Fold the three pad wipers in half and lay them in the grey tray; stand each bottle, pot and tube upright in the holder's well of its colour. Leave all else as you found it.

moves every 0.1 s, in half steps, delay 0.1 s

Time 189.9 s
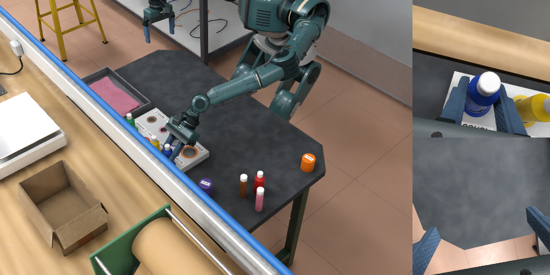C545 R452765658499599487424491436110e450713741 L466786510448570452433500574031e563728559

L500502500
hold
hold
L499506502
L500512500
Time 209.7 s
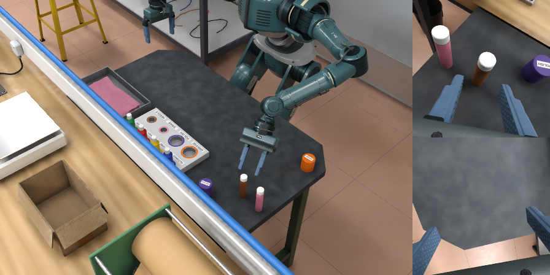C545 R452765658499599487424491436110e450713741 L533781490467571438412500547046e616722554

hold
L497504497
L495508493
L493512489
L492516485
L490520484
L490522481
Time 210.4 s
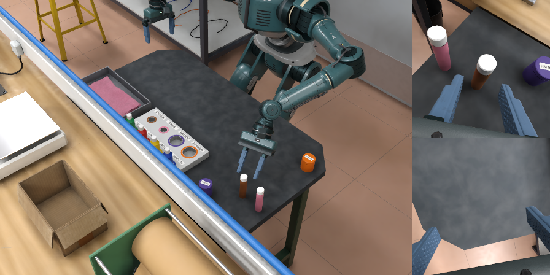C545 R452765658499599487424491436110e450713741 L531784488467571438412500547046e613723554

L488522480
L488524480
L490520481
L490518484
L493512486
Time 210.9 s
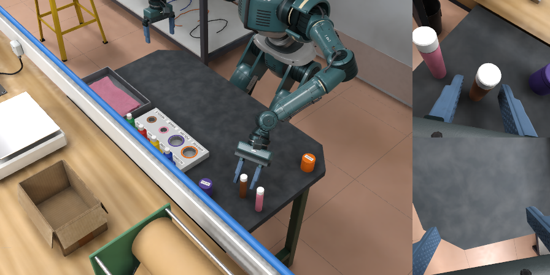C545 R452765658499599487424491436110e450713741 L528790483467571438412500547046e607725552

L496510492
L498504496
hold
hold
L500500500500500500497
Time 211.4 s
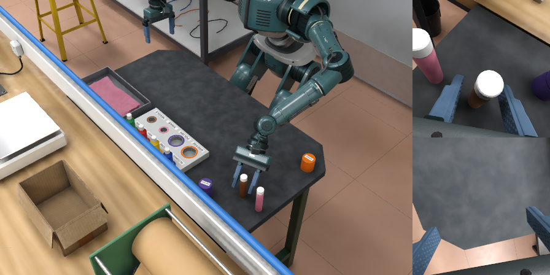C545 R452765658499599487424491436110e450713741 L527792481467571438412500547046e604726552

hold
L500500500500500500497
hold
L500500500500500500497
hold
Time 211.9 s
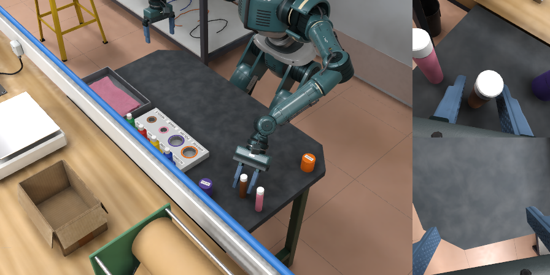C545 R452765658499599487424491436110e450713741 L527792481467571438412500547036e604726552

L500500500500500500497
hold
L500500500500500500497
hold
L500500500500500500497
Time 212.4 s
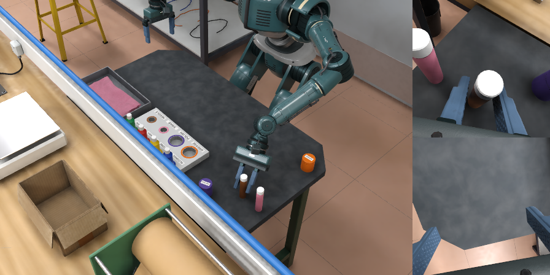C545 R452765658499599487424491436110e450713741 L527792481467571438412500547030e604726552

hold
L500500500500500500497
hold
L500500500500500500497
hold
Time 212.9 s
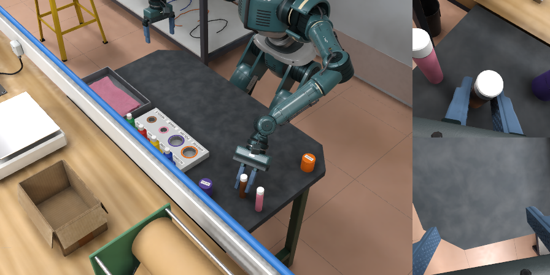C545 R452765658499599487424491436110e450713741 L527792481467571438412500547022e604726552

L500500500500500500497
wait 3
L502488501
L502476501
L497466503
L492464509498502499500
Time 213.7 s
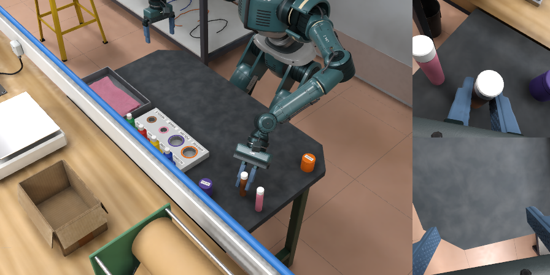C545 R452765658499599487424491436110e450713741 L527788481467571438412500547021e605725552

L482468521498504499500e503482503
L469474537500508500500e499484502
L457480550500510500500e492484501
L451484558500510500500
L451490558500510500500
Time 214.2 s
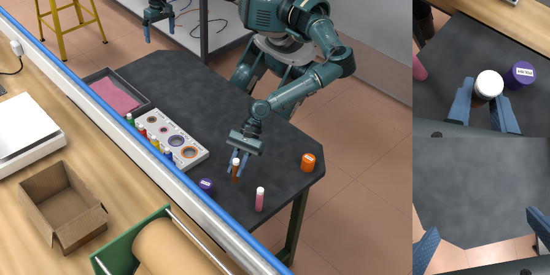C545 R452765658499599487424491436110e450713741 L520781490463571439415500552021e605721552

L453494555500510500500
L455496553500510500500
L456498552500510500500
L454498551502510501500
L453498549502510501500e470490501
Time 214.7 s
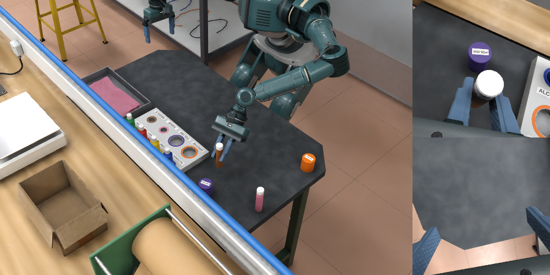C545 R452765658499599487424491436110e450713741 L507780505458571443420500560021e600720552

L453498549500510500500
L453496549500510500500
L454498551500510500500
L454500551500510500500
L454500551500510500500e462492504
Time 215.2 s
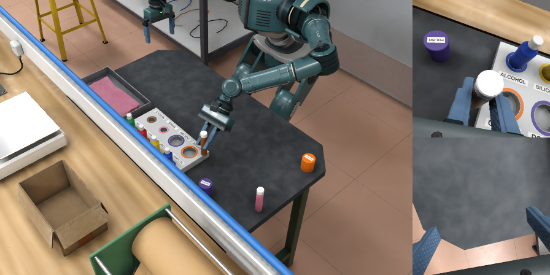C545 R452765658499599487424491436110e450713741 L494779518453570447426500567021e592718552

L452500551500510500500
L452498551500510500500
L453502552500510500500
L451500555500510500500
L449500557500512500500e454498511
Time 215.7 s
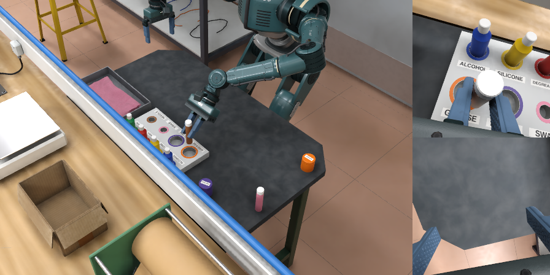C545 R452765658499599487424491436110e450713741 L481779532448570452432500573021e581718554

L449500557500510500500e454494514
L449502559502510501500e453496515
L449502559502510501500
L451500555500510500500
L451500555500510500500
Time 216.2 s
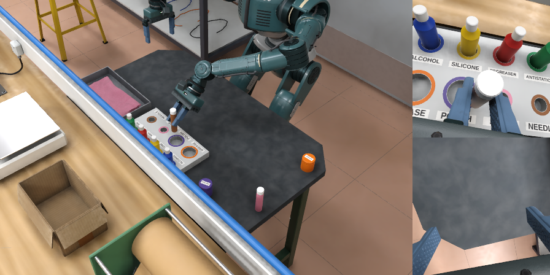C545 R452765658499599487424491436110e450713741 L467779547443571457439500580021e569717558

L452502554500510500500
L453504549500510500500
L455504546500510500500e459500523
L458504543500510500500
L462502539499510502500
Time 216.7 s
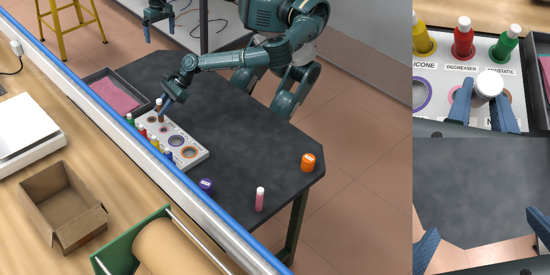C545 R452765658499599487424491436110e450713741 L454780561440571463447500585021e557719563

L467504530499510502500
L473506522500508500500
L480512514
L486516507
L493514502
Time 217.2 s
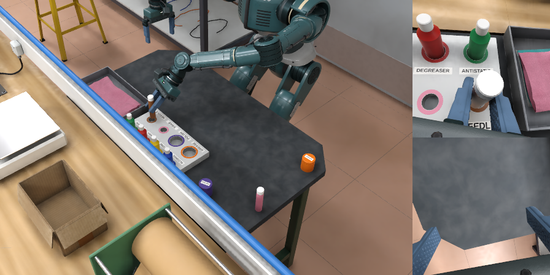C545 R452765658499599487424491436110e450713741 L446782567438571466453500588021e550721568

hold
hold
hold
L499500502
hold
L497504503
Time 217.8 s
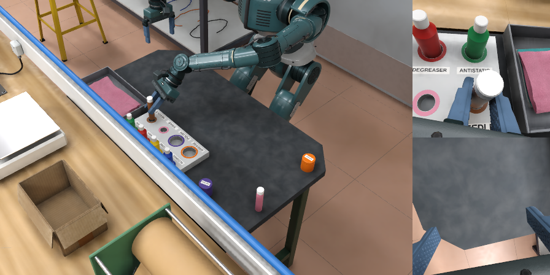C545 R452765658499599487424491436110e450713741 L446784567438571466453500588021e549722568

L499506502
L499508502
L500508500
L500510500
L500510500
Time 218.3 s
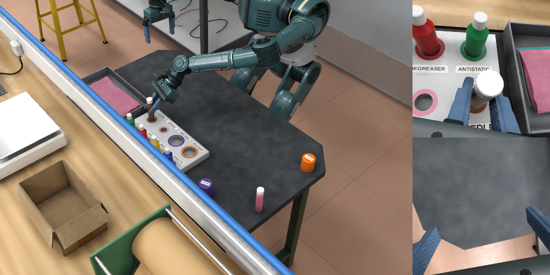C545 R452765658499599487424491436110e450713741 L445785568438570466453500588021e548723569

hold
hold
hold
L500506500
L500512500
L500514500
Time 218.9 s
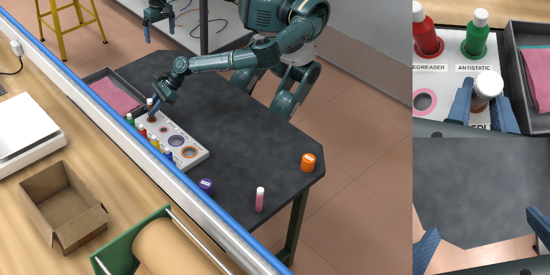C545 R452765658499599487424491436110e450713741 L445787568438570466453500588021e548724569

L500512500
L500510500
L500508500
hold
hold
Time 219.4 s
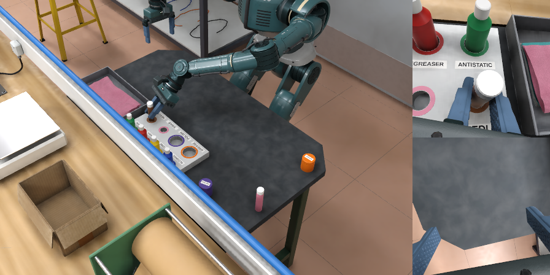C545 R452765658499599487424491436110e450713741 L445790568438570466453500588021e547726569

L500504500500500500523
hold
hold
L500498500
hold
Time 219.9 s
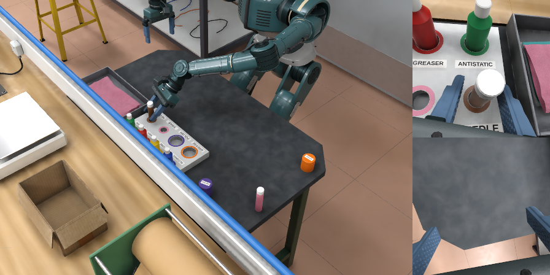C545 R452765658499599487424491436110e450713741 L445790568438570466452500588044e547727569

hold
hold
hold
hold
hold
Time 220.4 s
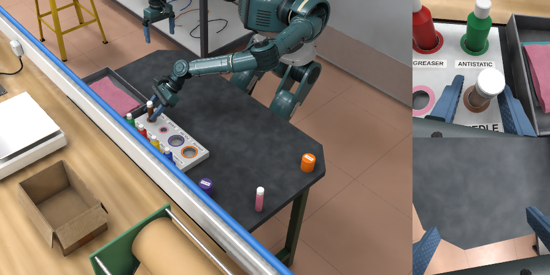C545 R452765658499599487424491436110e450713741 L445790568438570466453500588044e547726569

L509490505e505486497
L518478513e511474493
L530462517
L537456518
L538464511500496500500
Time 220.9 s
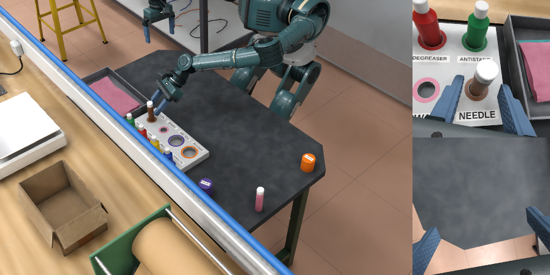C545 R452765658499599487424491436110e450713741 L450784571437570466453500588044e550722567

L538480501501494498500
L540490487501490498500
L545494472500486500500
L552498460500486500500
L558498450500486500500e549490476
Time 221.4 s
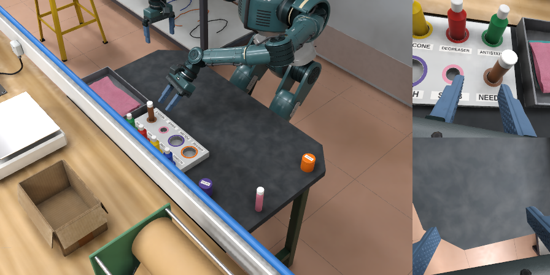C545 R452765658499599487424491436110e450713741 L461780568440570461445500584044e558718563

L565498439500486500500e558488475
L566498435500486500500e563496475
L568500432501484498500e566496478
L569500428500484497500
L568498426498486499500
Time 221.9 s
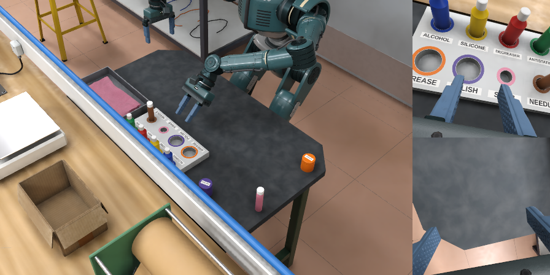C545 R452765658499599487424491436110e450713741 L480779551447571454434500575044e574716556

L568500426500486500500
L562500430500486500500e560502491
L558500431500486500500e551496496
L556500434500486500500
L554500436500488500500
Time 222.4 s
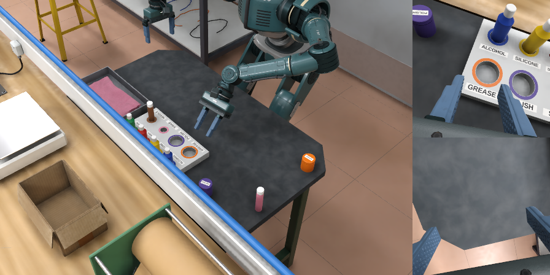C545 R452765658499599487424491436110e450713741 L497779532453571447425500566044e591717553

L552500436500488500500
L550500438498488499500
L550502438498488499500
L553502438500488500500e534502503
L553502438500488500500
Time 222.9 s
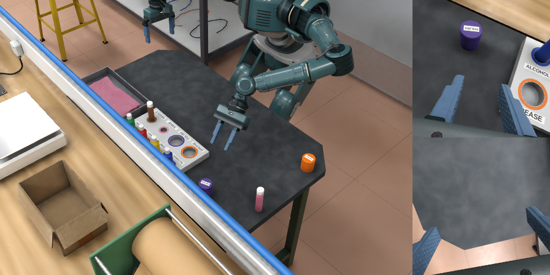C545 R452765658499599487424491436110e450713741 L511780515460571442418500557044e604719553

L552500436500490500500
L552502436500490500500
L553502438500488500500
L553502438500488500500
L552502436500488500500e517500504
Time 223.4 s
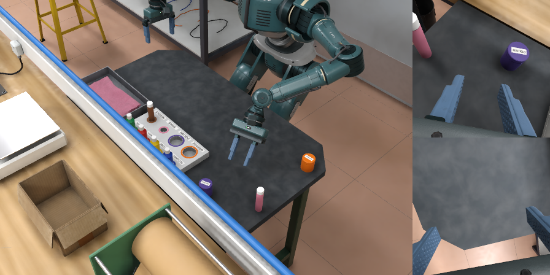C545 R452765658499599487424491436110e450713741 L526780498466571438413500549044e612721554

L552502436498488499500e515496504
L552502439497488500500
L547504445500490500500
L540504453500492500500e512516502
L528500464500494500500
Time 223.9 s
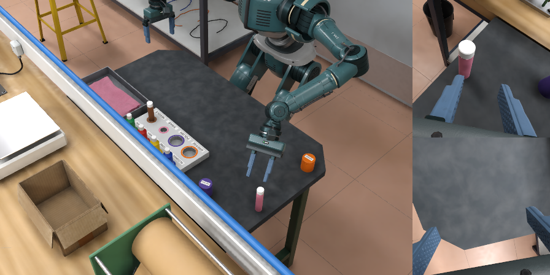C545 R452765658499599487424491436110e450713741 L540781482472571435408500540044e616722555

L522502474500496500500
L510500488
hold
hold
hold
hold
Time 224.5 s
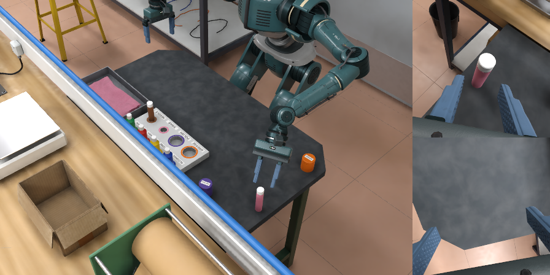C545 R452765658499599487424491436110e450713741 L544781478474571434407500537044e618724555

hold
L497500500
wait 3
L500504497
L498508493
L495512488500498500500
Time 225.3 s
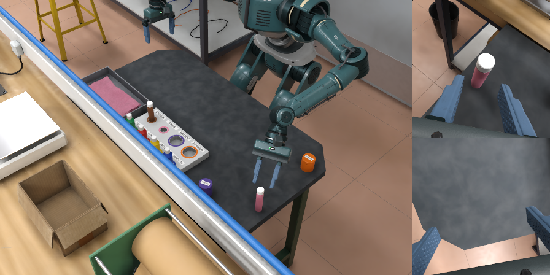C545 R452765658499599487424491436110e450713741 L543782477474571434407500537044e617724555

L495516485
L493520484
L493522481
L493522478
L491522479
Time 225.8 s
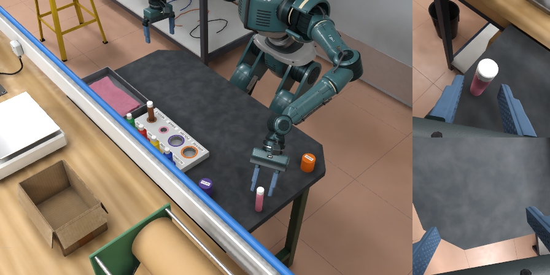C545 R452765658499599487424491436110e450713741 L541787473474571434407500537044e612725553

L493520481
L493518484
L495514488
L496508492
hold
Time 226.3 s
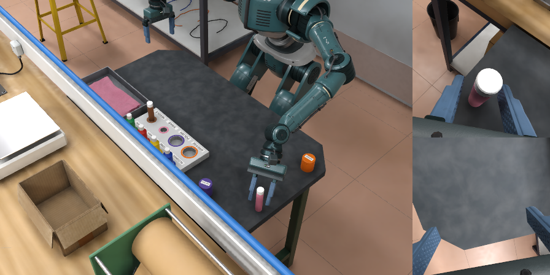C545 R452765658499599487424491436110e450713741 L540791468474571434407500537044e606727552

L500502500
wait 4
L500500500500500500497
hold
L500500500500500500497
hold
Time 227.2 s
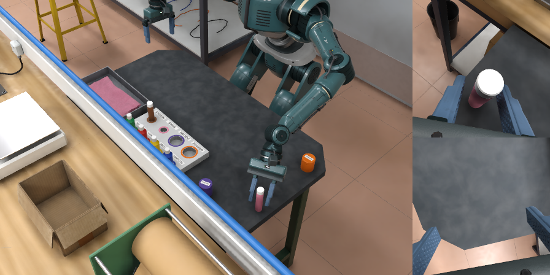C545 R452765658499599487424491436110e450713741 L540792468474571434407500537041e605728552

L500500500500500500497
hold
L500500500500500500497
hold
L500500500500500500497
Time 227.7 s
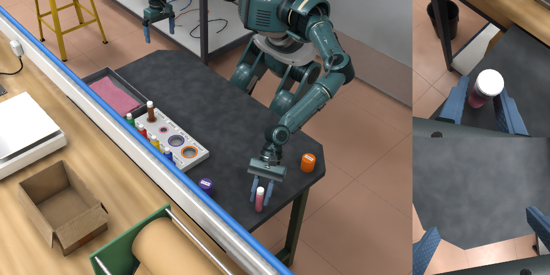C545 R452765658499599487424491436110e450713741 L540792468474571434407500537032e605728552

hold
L500500500500500500497
hold
L500500500500500500497
hold
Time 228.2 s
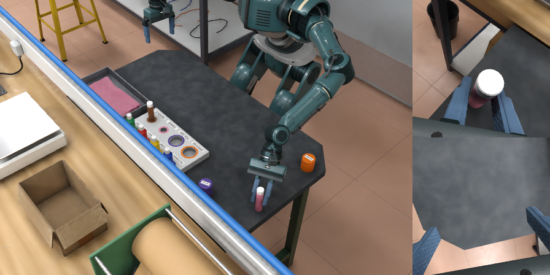C545 R452765658499599487424491436110e450713741 L540792468474571434407500537026e605728552

L500500500500500500497
hold
L500500500500500500497
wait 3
L500488500
L500476500
L497466503500502500500
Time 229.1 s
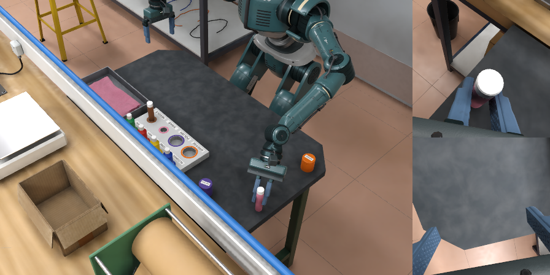C545 R452765658499599487424491436110e450713741 L540790468474571434407500537021e606727552

L496464507500504500500
L486468520500506500500
L471476534500508500500
L457480547500508500500e503486503
L451486558500510500500e497486500
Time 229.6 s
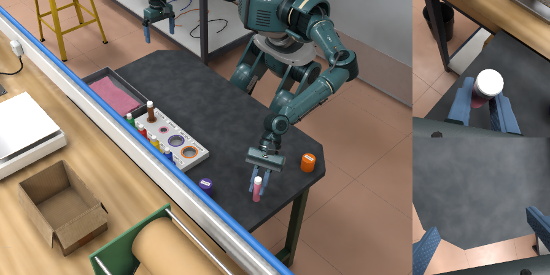C545 R452765658499599487424491436110e450713741 L536783472471571435409500541021e609725553

L448490561500510500500e494488500
L452494559500510500500e494490500
L453496555500510500500
L454496551503510500500
L456496549503512500500
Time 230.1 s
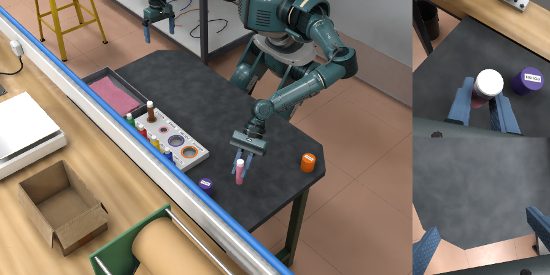C545 R452765658499599487424491436110e450713741 L522780489465570438413500549021e606722552

L456498549500512500500
L454498551500510500500
L453498552500510500500e477492499
L454498551500512500500e474490499
L453498549500512500500
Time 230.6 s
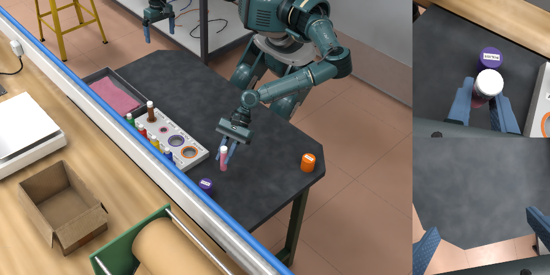C545 R452765658499599487424491436110e450713741 L511779501460571442418500557021e602721552

L453498549500510500500
L453500549500510500500
L453500549502510501500
L454500551500512500500e465496501
L453500552500512500500e463492503
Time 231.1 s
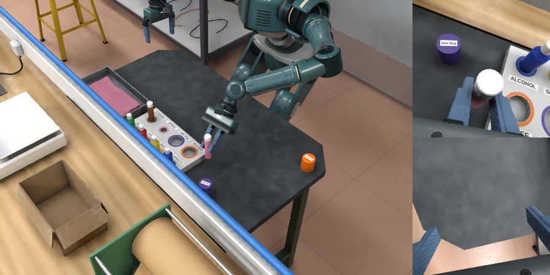C545 R452765658499599487424491436110e450713741 L498779514454571446424500565021e594720552

L452500551500510500500e462492504
L450502552500510500500
L451500555500510500500
L449500557502512501500
L448502555502512501500
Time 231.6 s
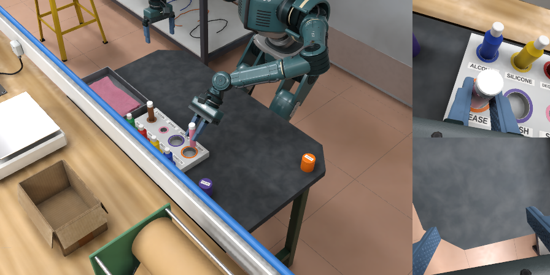C545 R452765658499599487424491436110e450713741 L484779528449571451431500572021e584719553

L449502554500510500500e450494513
L449502554500510500500
L450502552500512500500
L453504549500512500500
L454504545500510500500
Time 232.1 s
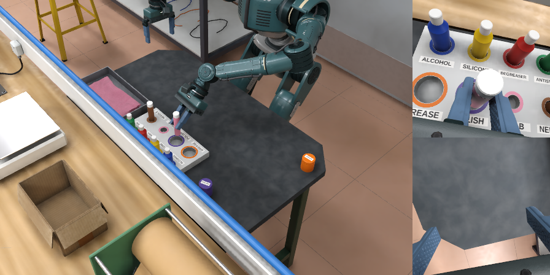C545 R452765658499599487424491436110e450713741 L470779543444571457439500579021e571719556

L458504540500510500500
L466504531500510500500
L472506521500508500500e474500512
L480514512
L486518507
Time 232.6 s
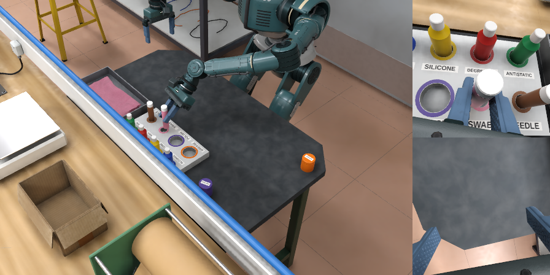C545 R452765658499599487424491436110e450713741 L460781552441571462446500584021e562720560

L495514503
hold
hold
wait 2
L501500498
hold
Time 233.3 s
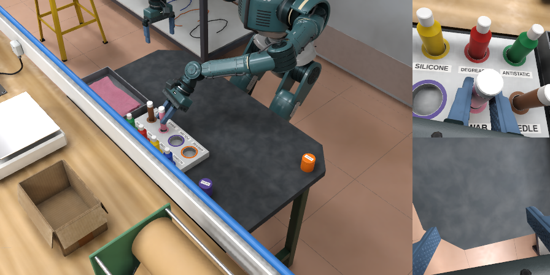C545 R452765658499599487424491436110e450713741 L458783553441571462446500584021e560722561

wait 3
L497502500
L497504500
L499506502
L500508500
L500510500
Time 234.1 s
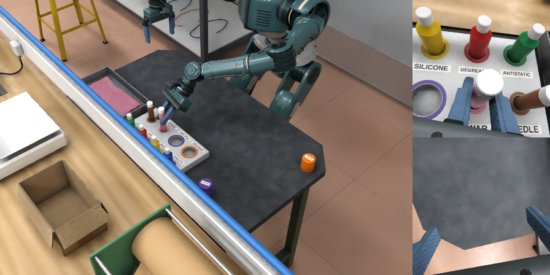C545 R452765658499599487424491436110e450713741 L458784553441571462446500584021e560722561

L500510500
L500508500
hold
L500502500
hold
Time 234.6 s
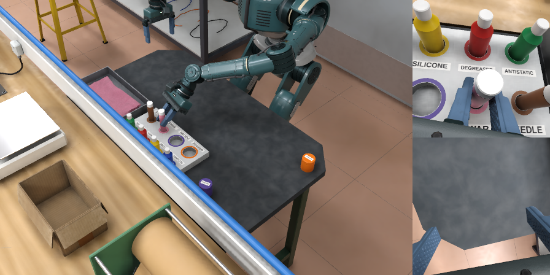C545 R452765658499599487424491436110e450713741 L458786553441571462446500584021e560723561

hold
L500506500
L500512500
L500514500
L500512500
L502510501
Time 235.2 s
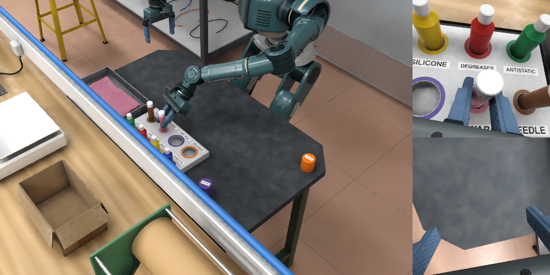C545 R452765658499599487424491436110e450713741 L457789553441571462447500585021e559725561

L500508500
L500504500
hold
hold
L500504500500500500521
hold
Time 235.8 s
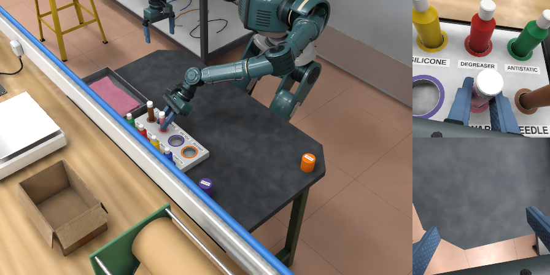C545 R452765658499599487424491436110e450713741 L458789553440571462446500584021e559726561

hold
hold
hold
hold
hold
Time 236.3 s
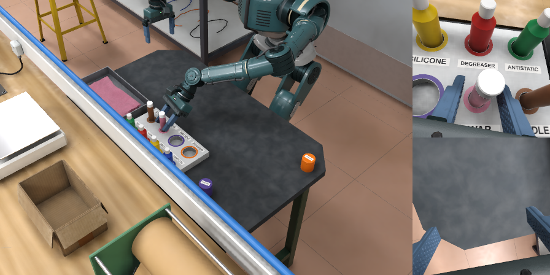C545 R452765658499599487424491436110e450713741 L458790553440571462446500584042e559726561

hold
hold
hold
hold
L509488505
L520476514
